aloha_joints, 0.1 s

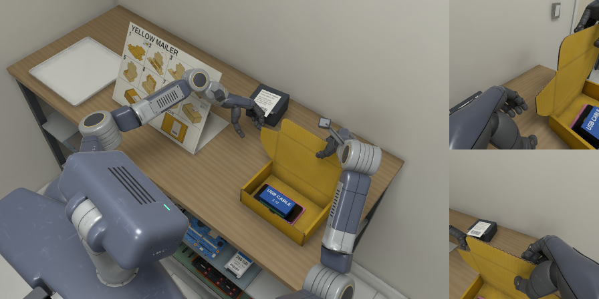R joints 10 66 -24 71 42 -86 32, 648 -55 1116, -4 50 -86, 100 6 -1, 19, tips 15 30 124, 21 63 125, 4 64 125, -13 65 121, -28 66 109. L joints 42 79 -76 55 111 -60 -12, 651 186 1023, -13 -49 -86, -91 40 -8, 47, tips 15 -16 124, 21 -78 125, 4 -78 125, -13 -79 122, -27 -80 109. Torso joints 596. Base. Camera -76 -316 2011, 48 40 -78, 64 -77 0
[0.725, 1.385, -1.329, 0.957, 1.935, -1.042, -0.210, 0.49, 0.015, -0.016, 0.124, 0.021, -0.078, 0.125, 0.004, -0.078, 0.125, -0.013, -0.079, 0.122, -0.027, -0.080, 0.109, 0.176, 1.157, -0.418, 1.239, 0.728, -1.507, 0.554, 0.19, 0.015, 0.030, 0.124, 0.021, 0.063, 0.125, 0.004, 0.064, 0.125, -0.013, 0.065, 0.121, -0.028, 0.066, 0.109, 0.596, 0.000, 0.000, 0.000]

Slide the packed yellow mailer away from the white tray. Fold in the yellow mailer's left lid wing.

[0.715, 1.382, -1.334, 0.980, 1.918, -1.023, -0.179, 0.49, 0.015, -0.016, 0.124, 0.021, -0.078, 0.125, 0.004, -0.078, 0.125, -0.013, -0.079, 0.122, -0.027, -0.080, 0.109, 0.177, 1.158, -0.418, 1.240, 0.729, -1.508, 0.554, 0.12, 0.015, 0.034, 0.124, 0.021, 0.058, 0.125, 0.004, 0.060, 0.125, -0.013, 0.061, 0.121, -0.028, 0.062, 0.109, 0.596, 0.000, 0.000, 0.000]
